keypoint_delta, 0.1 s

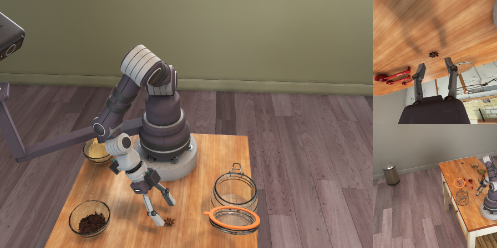R -59 604 451, 44 88 -18, 39 0 92, 46. Camera 647, -1 62 78, 100 2 0

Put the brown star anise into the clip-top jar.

R504522498500499499500499499
